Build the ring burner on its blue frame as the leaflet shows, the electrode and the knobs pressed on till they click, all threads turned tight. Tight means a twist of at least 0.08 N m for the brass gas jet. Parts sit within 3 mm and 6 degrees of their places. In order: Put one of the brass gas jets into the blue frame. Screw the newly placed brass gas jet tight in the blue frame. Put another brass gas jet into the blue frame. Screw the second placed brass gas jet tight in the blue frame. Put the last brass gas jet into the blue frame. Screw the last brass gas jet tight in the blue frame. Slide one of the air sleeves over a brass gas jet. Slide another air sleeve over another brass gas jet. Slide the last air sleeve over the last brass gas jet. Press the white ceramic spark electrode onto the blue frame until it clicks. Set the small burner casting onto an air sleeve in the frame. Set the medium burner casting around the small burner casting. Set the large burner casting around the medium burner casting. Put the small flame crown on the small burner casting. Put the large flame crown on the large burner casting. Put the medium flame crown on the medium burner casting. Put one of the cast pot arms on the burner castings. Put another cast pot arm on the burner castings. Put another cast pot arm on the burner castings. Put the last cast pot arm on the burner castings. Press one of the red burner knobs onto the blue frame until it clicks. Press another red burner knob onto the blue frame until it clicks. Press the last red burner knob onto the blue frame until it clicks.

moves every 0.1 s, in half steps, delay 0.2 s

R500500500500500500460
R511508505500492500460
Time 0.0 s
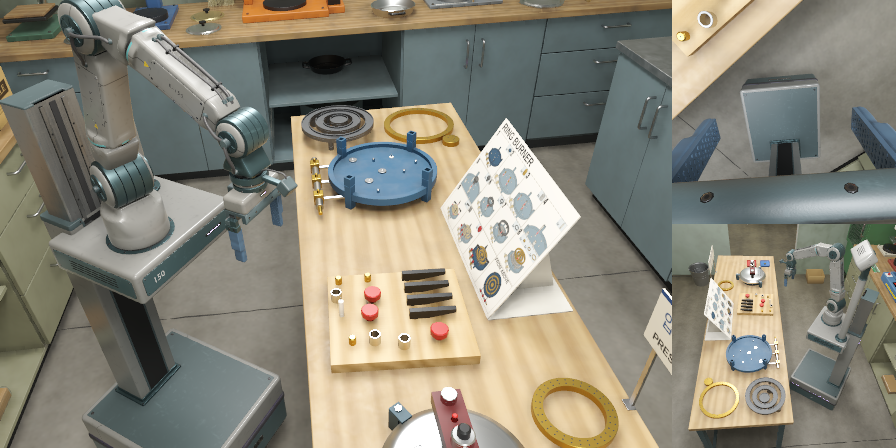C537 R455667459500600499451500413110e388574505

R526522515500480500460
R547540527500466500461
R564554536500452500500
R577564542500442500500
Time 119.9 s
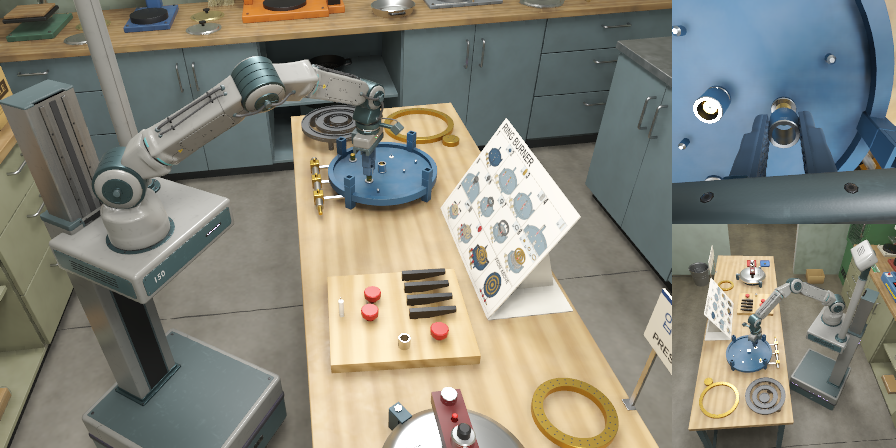C537 R514712589501600500458500409024e452620536

R500522500
R500512500
hold
hold
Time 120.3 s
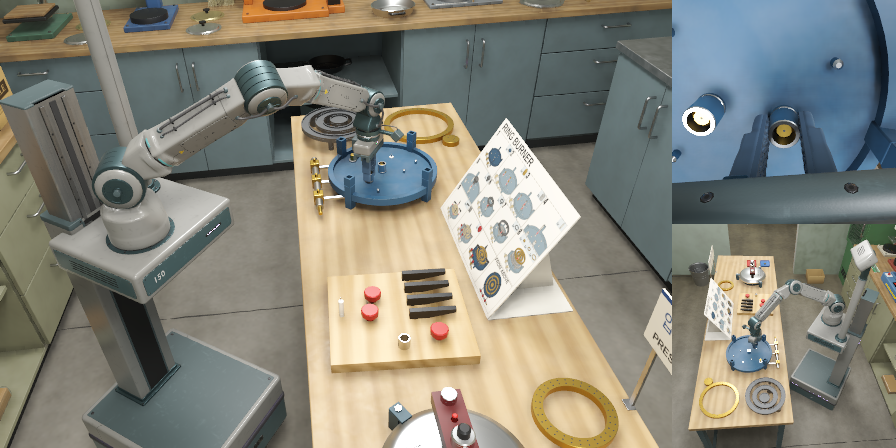C537 R515717589501600500458500409024e453622536

R498500498500500500514
hold
R500500500
hold
hold
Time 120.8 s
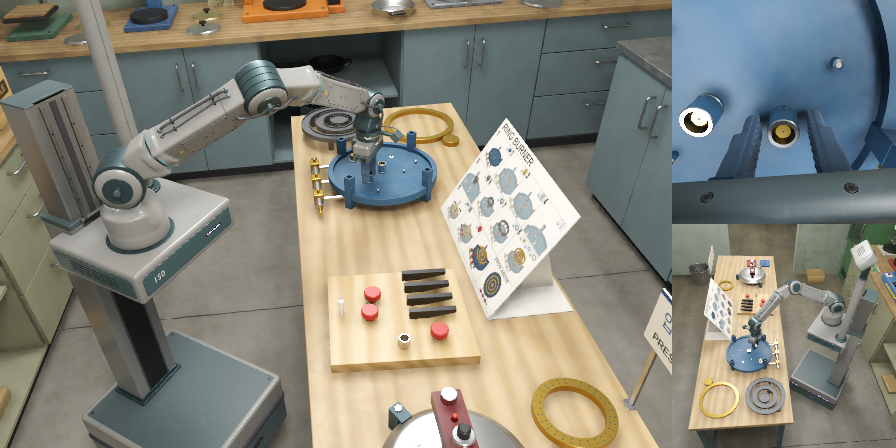C537 R514717589501600500458500409038e453622536

hold
R500474500
R500448496
R500430482e486466479
R502436462500500500503e484464465
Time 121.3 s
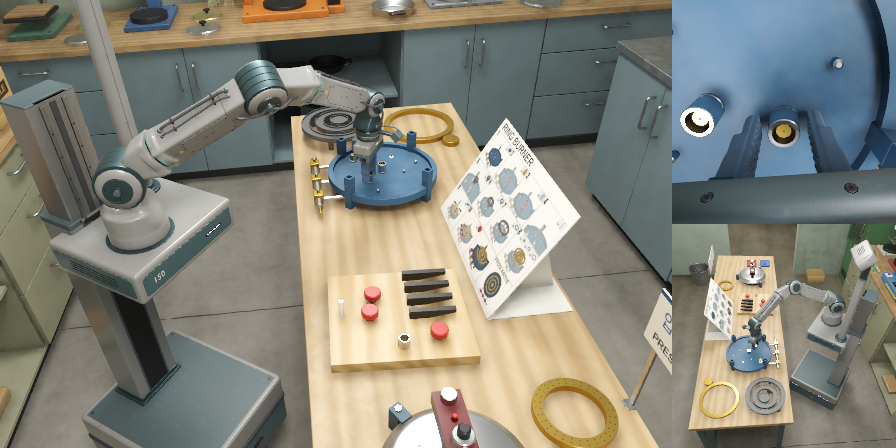C537 R514717589501600500458500409038e453622536

R507460429e487466449
R508486401e487472435
R510500376e488476425
R511504366e486480421
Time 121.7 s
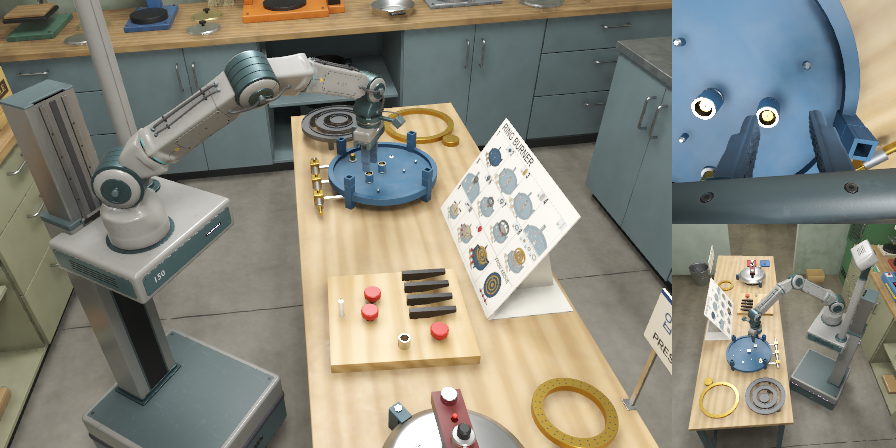C537 R515703582501600500458500409041e450615530

R508506364e484484421
R510508364e484490423
R510508364e485494427
R510508362e485498429
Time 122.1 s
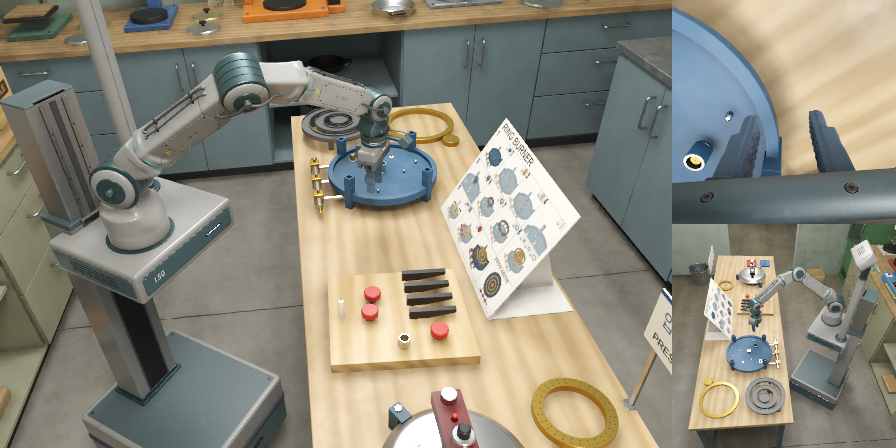C537 R516704558501600500458500409041e447610514

R510508362e485502431
R510508364e485508433
R510508364
R510506364
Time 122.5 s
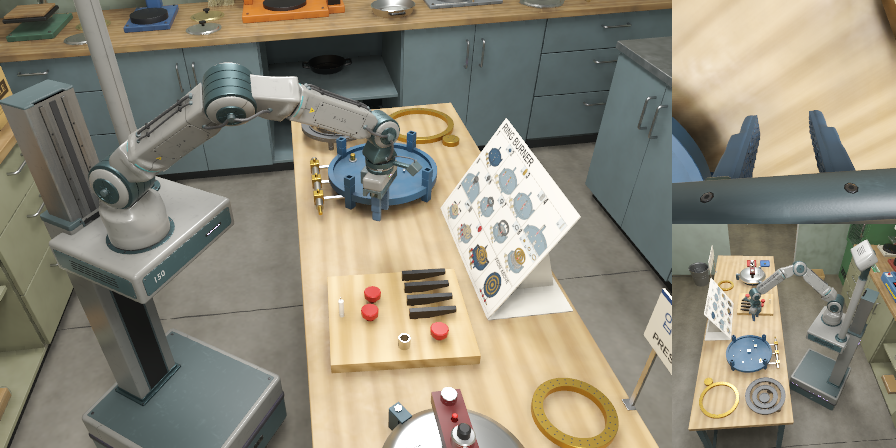C537 R519705526501600500458500409041e443610498

R510506364
R510508364
R510508362
R510508362e494540442
